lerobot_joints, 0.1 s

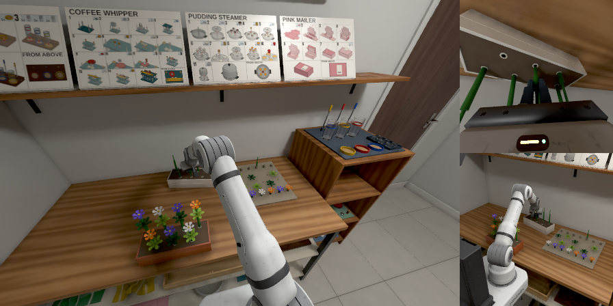R joints -16 51 76 4 24 -6, 791 220 125, 47 16 -87, -33 94 0, 10. Torso joints 536. Base. Camera 11 131 765, 81 -18 -56, -21 -98 0
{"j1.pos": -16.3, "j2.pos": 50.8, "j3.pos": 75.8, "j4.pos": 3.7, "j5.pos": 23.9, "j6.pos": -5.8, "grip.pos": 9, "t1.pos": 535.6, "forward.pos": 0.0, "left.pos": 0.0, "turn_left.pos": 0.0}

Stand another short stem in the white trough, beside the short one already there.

{"j1.pos": -16.3, "j2.pos": 51.2, "j3.pos": 75.9, "j4.pos": 3.8, "j5.pos": 23.4, "j6.pos": -5.8, "grip.pos": 0, "t1.pos": 535.6, "forward.pos": 0.1, "left.pos": 0.0, "turn_left.pos": 0.0}
